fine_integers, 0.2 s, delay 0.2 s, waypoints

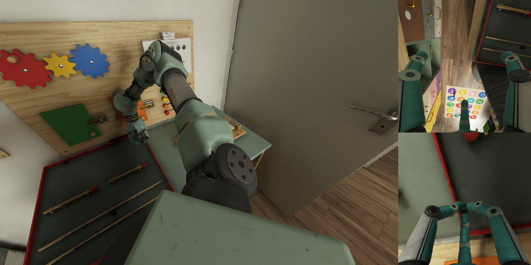R 490 -496 68, 0 0 -100, 99 14 0, 9, tips 0 -13 146, 10 7 146, -10 7 146. L 578 117 291, 0 0 -100, 0 -100 0, 142, tips 0 82 147, 71 -41 147, -71 -41 147. Base. Head -75 41. Camera 49 -83 590, 20 -72 -66, -96 -27 0
49015,-49605,6789,-20534,-23755,-81,876,0,-1282,14593,986,676,14585,-1048,656,14564,57780,11692,29052,-31398,-7,29,14210,0,8200,14657,7109,-4105,14653,-7109,-4104,14653,0,0,0,-13013,7232

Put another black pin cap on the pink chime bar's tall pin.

41409,-55579,11167,-20634,-23644,-39,0,0,305,13711,-714,-624,13385,805,-421,13340,57760,11745,29073,-31407,0,-2,14210,0,8201,14656,7109,-4105,14653,-7109,-4104,14653,-26,-12,-10,-12989,7236
